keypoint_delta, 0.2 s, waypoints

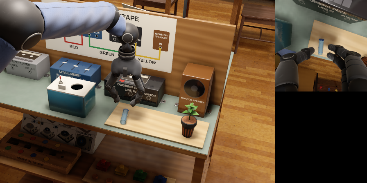R -14 743 1130, 0 100 0, 100 0 -9, 40, tips 0 -32 177, 15 30 178, -15 30 178. Base. Camera 841, 2 53 85, 100 -4 0

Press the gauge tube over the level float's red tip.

R500506499504501500495501500t500504499i500497500m500497500 B500500500
